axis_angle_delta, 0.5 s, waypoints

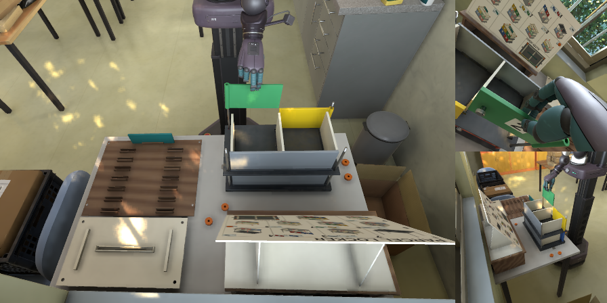R 395 106 342, 3 -6 -100, 100 -2 3, 3, tips 15 37 124, 24 55 125, 7 55 125, -10 43 56, -22 42 51. Base. Camera 1056 71 917, -57 -6 -82, -3 100 -6

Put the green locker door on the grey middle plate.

position: 0.0 -0.4 -5.8; rotation: 0.99 0.07 -0.13 3.6; gripper: 0.0; thumb: 0.2 1.4 -0.5; index: -0.1 -0.7 -0.2; middle: -0.1 -0.7 -0.4; ring: 0.0 -0.1 0.0; little: 0.0 0.0 0.0
base: 0.0 0.0 0.0
